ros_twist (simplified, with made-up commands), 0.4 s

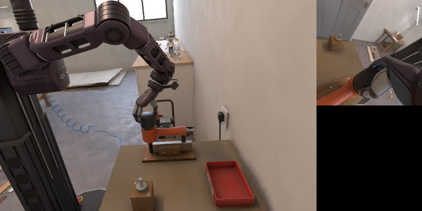R 429 -153 174, 0 0 -100, -94 -35 0, 49, tips 13 9 105, 18 70 106, 2 71 105, -10 65 102, -23 66 91. Base. Camera 398 -809 524, 10 90 -41, 98 -15 -9

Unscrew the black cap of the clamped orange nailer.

twist: {linear: {x: 0.003, y: 0.002, z: -0.001}, angular: {x: 0.01, y: 0.01, z: 0.57}}
gripper: {position: 0.034}
thumb: {thumb_x: 0.000, thumb_y: 0.000, thumb_z: 0.000}
index: {index_x: 0.000, index_y: 0.000, index_z: 0.000}
middle: {middle_x: 0.000, middle_y: 0.000, middle_z: 0.000}
ring: {ring_x: 0.000, ring_y: 0.000, ring_z: 0.000}
little: {little_x: 0.000, little_y: 0.000, little_z: 0.000}
cmd_vel: {linear: {x: 0.000, y: 0.000}, angular: {z: 0.000}}
